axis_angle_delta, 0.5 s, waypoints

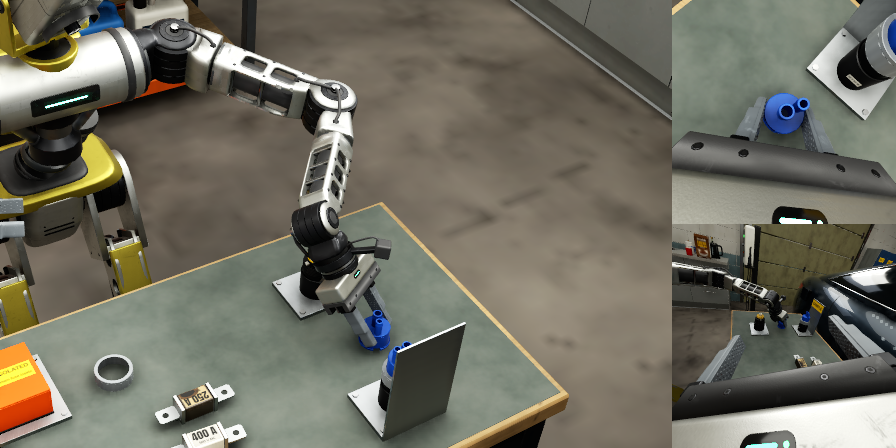R 403 -189 304, 33 94 -7, 87 -27 42, 110. L 614 307 31, 52 30 -80, 50 -87 0, 46. Base. Camera 1586 -510 1349, -61 45 -66, 53 84 8

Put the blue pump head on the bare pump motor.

right position: 0.0 0.0 0.0
left position: -2.7 -0.5 4.4; rotation: 0.00 0.03 -1.00 15.0; gripper: 3.6
base: 0.0 0.0 0.0
